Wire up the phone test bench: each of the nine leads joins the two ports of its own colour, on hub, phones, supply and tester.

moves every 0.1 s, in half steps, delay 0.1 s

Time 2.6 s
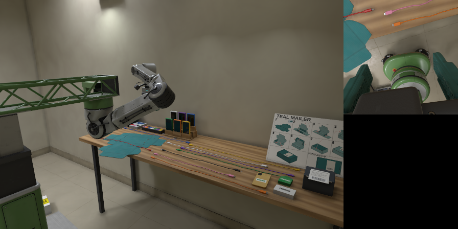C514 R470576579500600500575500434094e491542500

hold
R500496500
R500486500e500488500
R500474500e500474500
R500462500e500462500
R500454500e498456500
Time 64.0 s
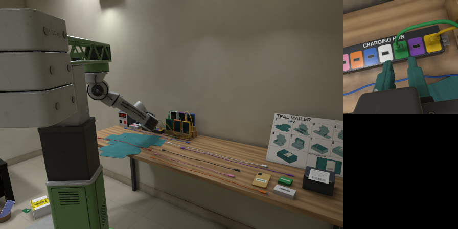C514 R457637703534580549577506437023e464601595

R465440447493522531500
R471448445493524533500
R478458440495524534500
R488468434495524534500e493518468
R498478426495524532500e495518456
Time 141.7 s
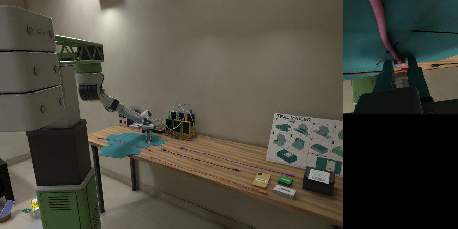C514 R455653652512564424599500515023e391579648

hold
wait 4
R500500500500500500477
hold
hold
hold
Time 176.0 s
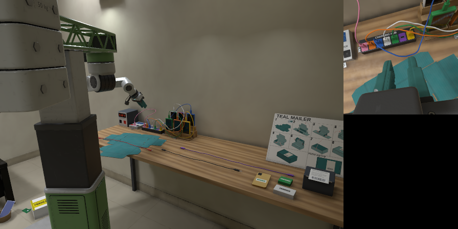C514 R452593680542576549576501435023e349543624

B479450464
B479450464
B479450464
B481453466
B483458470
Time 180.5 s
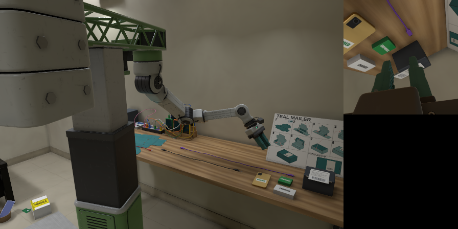C514 R629623528551578463576479561026e522588581

R577556458472476498500e535518436
R573566465472476498500e533516434
R565574475476478497500e531514435
R554576485480482496500e528510439
R538564494486488497500e521508449
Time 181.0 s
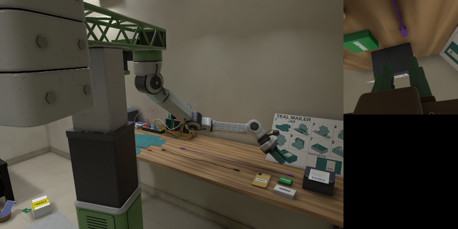C514 R648640518559568456562496578026e532591564

R524544501492492498500
R514520503497494497500
hold
R502498502
R502498502500500500500
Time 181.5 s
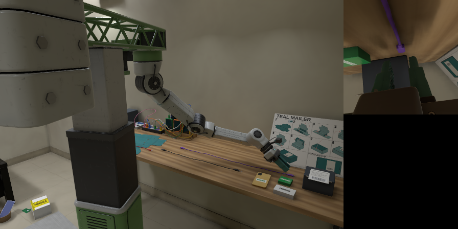C514 R652648518563564456557500582026e536593556

hold
hold
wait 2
R509514496500502500500
R518528492
R516532491
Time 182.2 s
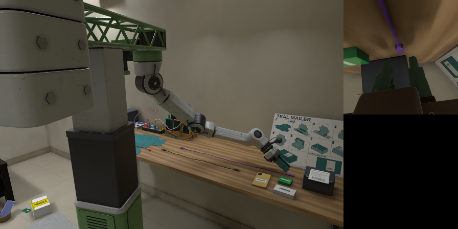C514 R653649518562564455558500581026e537592555

R507526495
R502516498
hold
hold
R500502500500500500474
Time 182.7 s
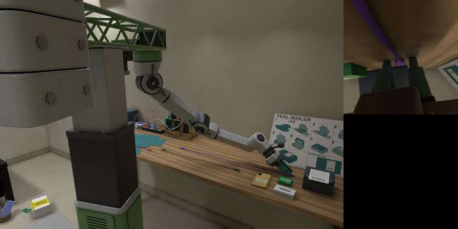C514 R656654516562564455558500581026e541591549

hold
hold
hold
hold
hold
hold
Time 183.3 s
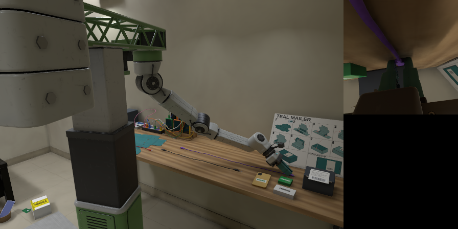C514 R656654517562564455558500581012e541591549

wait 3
R494478501502502500500
R484454507504504501500
R461440520510508502500
R436440531518512504500
R420440540521516505500e440506587
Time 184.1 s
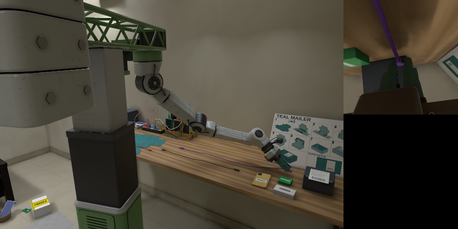C514 R652647518561566456561497580012e536592557

R415440543521518505500e442500579
R413442542521518505500e445496572
R415440543523518505500e449490565
R414442547523518505500e452486561
R416442549523518505500e455480558
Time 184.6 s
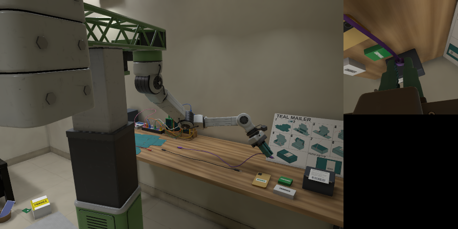C514 R630631529553576462571484568012e521592577

R416446555523518505500e455476558
R415450559523518505500e455472558
R416456565523518505500e451472555
R419460568523518505500e450468552
R422464575523518505500e448466552
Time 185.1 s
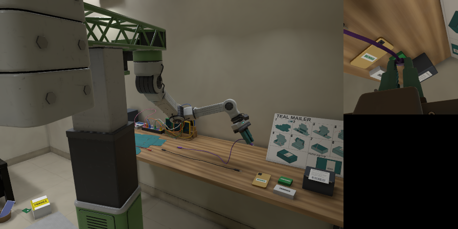C514 R608617544545585472581474552012e507587592

R423468579523518505500e444464549
R424472584523518505500e439464546
R426476586523516505500e436464541
R427478588523516505500e433464536
R427478588523518505500e431462534
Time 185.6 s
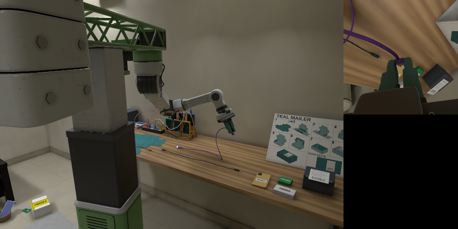C514 R588610565539591485589467533012e491578604

R428478587521518505500e428462529
R430478587521516505500e427462525
R430478587521516505500e424460520
R430480587523516505500e423462516
R430478587524516503500e422462510
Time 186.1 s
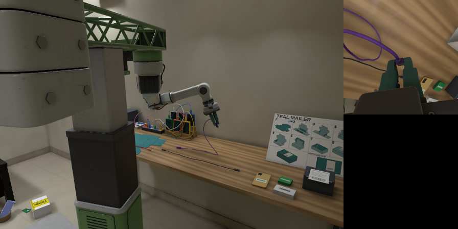C514 R568604588534594498593466512012e471568611

R432478587524516503500e421462505
R432478587521516505500e424466500
R432478587521516505500e423466495
R430476587522516503500e423468489
R430476587524516503500e423468485
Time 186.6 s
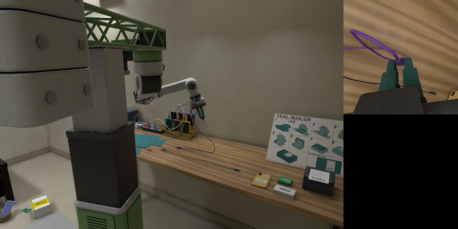C514 R550598611532594513595469491012e450559612

R432478587524514503500e428470482
R432478587523514505500e432470481
R433480590524516503500e438476476
R437482593524516503500e442482475
R442488596524516503500e456486478
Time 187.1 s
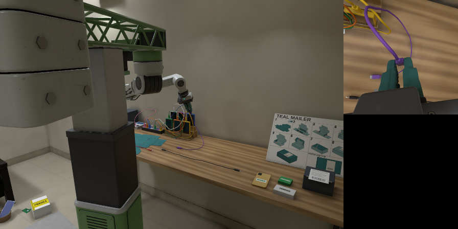C514 R531593634532591528593477471012e431551606

R451494600524516503500e467490483
R460500606524516503500
R470508608524516503500
R478514608524516503500
R487518608524516503500e517510508
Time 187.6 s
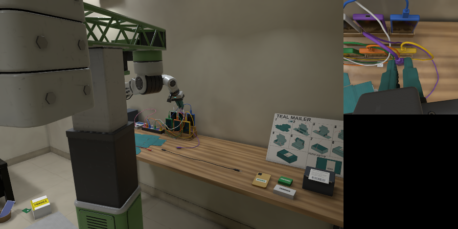C514 R519592662534584542588487454012e424550602

R500524602522516503500e530512515
R511532590518512504500e537516516
R518532565514508503500e536518514
R522526542508504500500e532514513
R516516520504502499500
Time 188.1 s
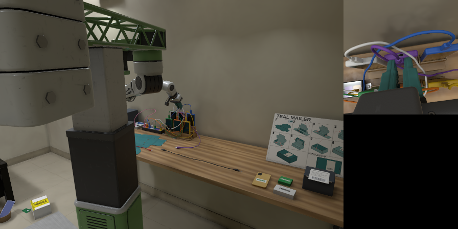C514 R518599686537578551581499442012e431554605

hold
hold
hold
hold
hold
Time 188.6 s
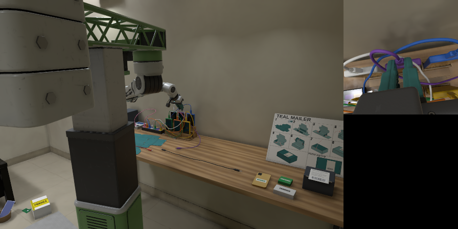C514 R520601689538576552581500441012e433555606

R502498498
hold
R502498498
hold
hold
hold
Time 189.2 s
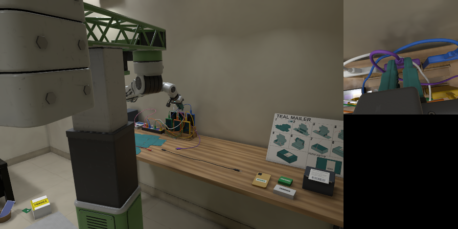C514 R521601689538577552581500441012e434555607

R500508500
R500518502
R500520502
R500516502
R500516500
R498522500
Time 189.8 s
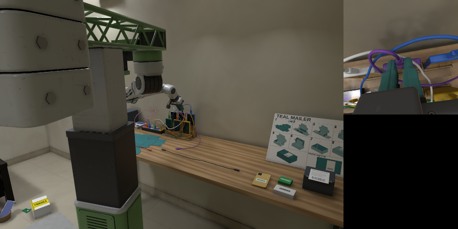C514 R521604689538576552581500441012e434557606

R498524498
R498526498
R498522498
hold
hold
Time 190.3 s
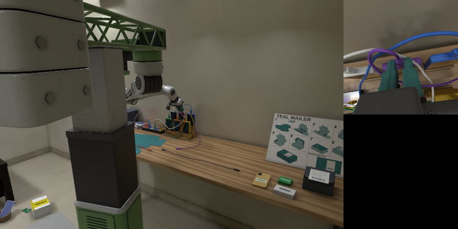C514 R520605689539575554581500441012e434559605

R500512498
R500504498495500505510
R500502498495500503508
hold
hold
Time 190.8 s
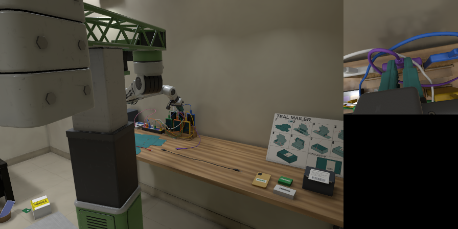C514 R520605689538576553581500441012e434558606

hold
hold
hold
hold
R489480485500502502500
R478460471497504505500e470468496
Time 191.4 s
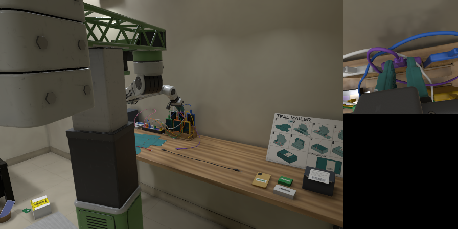C514 R520605689538577552581500441020e434558606

R468446460493506515500
R469446454486510526509
R472456451483514531500
R479472446481516531500
R491500441481516531500
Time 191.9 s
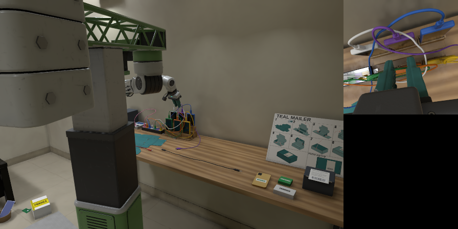C514 R513593677527587541575508434023e429545606

R500522436483516533500e525464518
R505536431483516533500
R509540430483514531500
R509544430483514531500
R511544431483514531500
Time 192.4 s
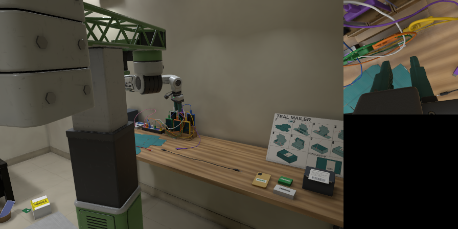C514 R513600660505597524561516422029e435538611

R509544432481514531500
R509544432481516531500e559496521
R509542432483516533500e561498520
R511540433483514533500
R511540433483514531500
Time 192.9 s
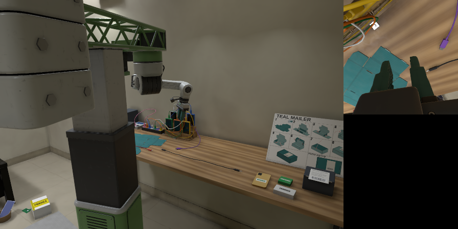C514 R516612642478597509544518412029e448538616

R509542432483514531500
R509540432483514531500
R510540435483514531500e575522504
R509542439483516531500e579506503
R507546442483516531500e586514499
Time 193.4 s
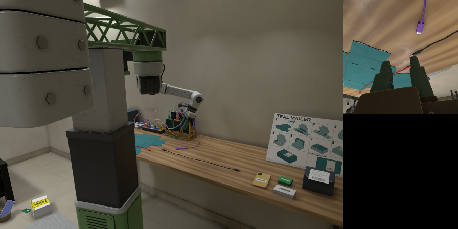C514 R519623624452588499527514405029e467544618

R501554451483514531500e575532492
R496562462483514531500
R488572479483514529500
R483576492486512526500
R484564500489510520500
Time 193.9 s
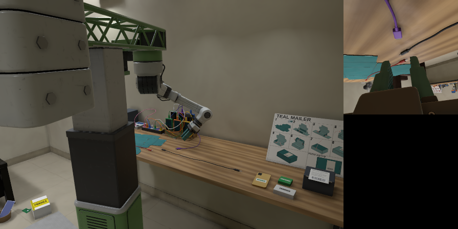C514 R518639615429571494512504401029e487553616

R489546506493508513500
R493524505497504505500
hold
hold
hold
R488512499500498500500
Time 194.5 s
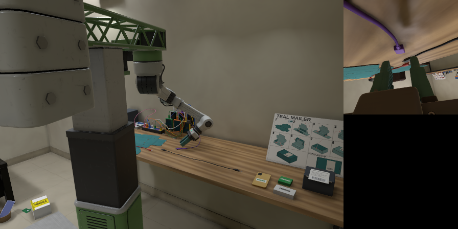C514 R515648615423564494507500400029e494562612

R476526499
R478532497500498500500e491512496
R488528497
R496516499
R498506500
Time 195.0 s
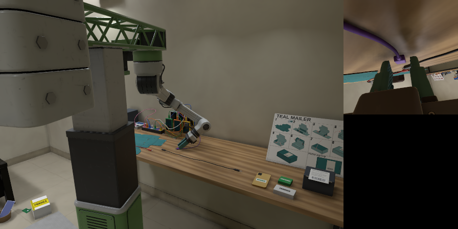C514 R512654615423564493509500400029e492565611

hold
R498502500500500498471
hold
R498502500500500500500
hold
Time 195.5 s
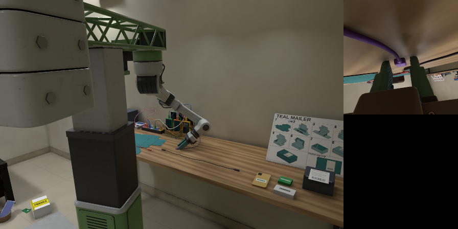C514 R511654615424564493509500400029e492565611

hold
hold
hold
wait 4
Re491514496
Re483520494
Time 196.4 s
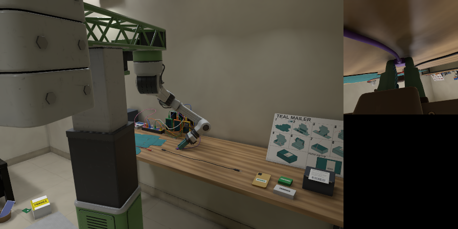C514 R511654615423564493509500400015e492565611

R498494500e479518495
R497472497500500498500e468502505
R491444494503498495500e451480516
R478420489507494487500e425458526
R467406483510490482500
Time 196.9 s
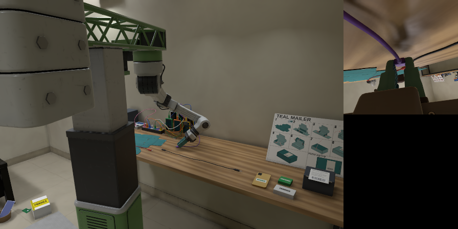C514 R510648614425566494509501400015e484566612

R462402479511488480500
R462400479511488478500
R457402482511488478500e399442502
R454402486513488478500e395438495
R448406493513488476500e391440484
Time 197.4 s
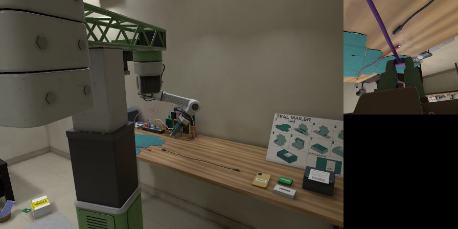C514 R501623610440580496519509402015e457551616

R440412501513488476500e383442472
R432420512511488476500e379458455
R426428521511488476500e375494436
R419438531513488476500e376512422
R417446541513488476500e384512413
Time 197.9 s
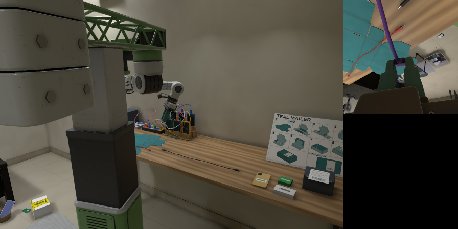C514 R484600611460592501532515407015e426540605

R416452547513488476500e401510411
R418462556513488476500
R423476571516488475500e430500419
R434488584516486473500e446500431
R450504596517486471500e466502451
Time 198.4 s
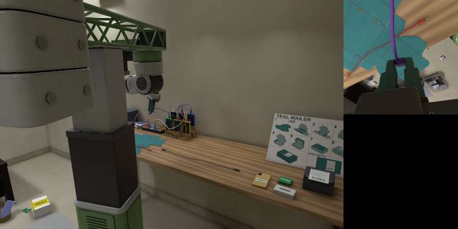C514 R463589625481598509546518413015e401542582

R465520603517486471500e487518475
R481534606516488473500
R495542607516488475500e521564509
R503548607515488477500
R507552606515490477500
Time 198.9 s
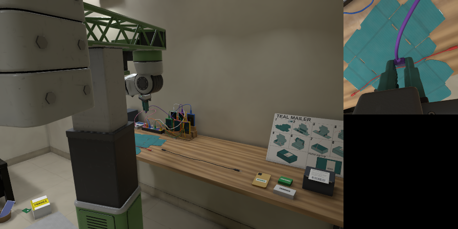C514 R453595652504597522561515422015e398550576

R512552605513490476500
R518554602513488476500
R529556601515488479500e550542534
R536558598515488477500e555540537
R543558595513490476500
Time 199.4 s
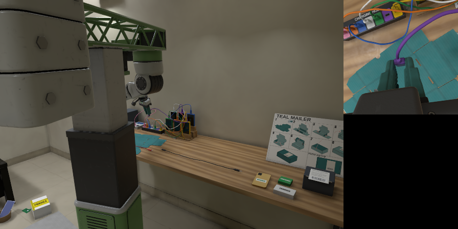C514 R456608679521591535571510431015e409563584

R546562590513490476500
R546568580513490480500
R543576565512490482500
R535582547510492484500
R526582530509494488500
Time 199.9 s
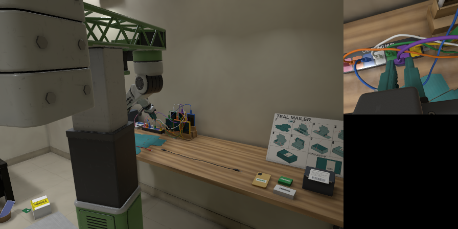C514 R465625701534581547578503438015e426573593

R519568516506496491500
R515548507
R510526502500498498500
hold
R502500498
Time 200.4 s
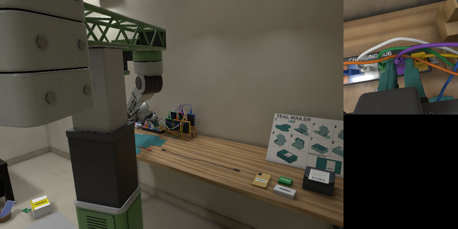C514 R469640706538577552581500441015e436580595

hold
hold
R502510500
R503520503
R502524500
